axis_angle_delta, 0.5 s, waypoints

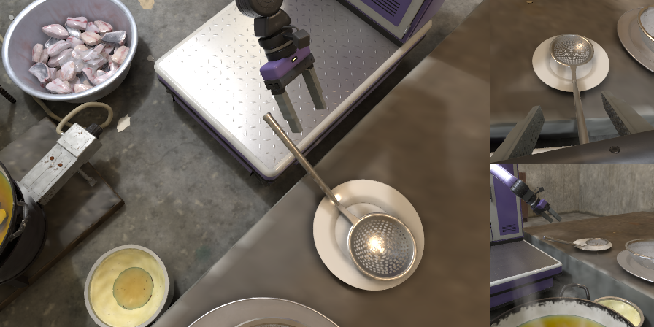R 283 259 218, 12 72 -69, 97 7 24, 80. Camera 643 440 962, -23 -25 -94, -72 70 -1

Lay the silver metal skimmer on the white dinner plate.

done
